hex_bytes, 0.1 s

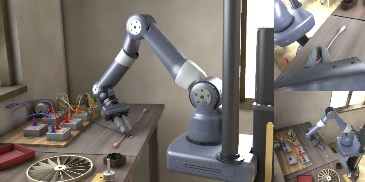R -60 430 1334, 46 61 -65, -82 0 -58, 18. Base. Camera 458, -1 20 98, 100 4 0

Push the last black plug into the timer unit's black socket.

7F0809825800800800D66800800800
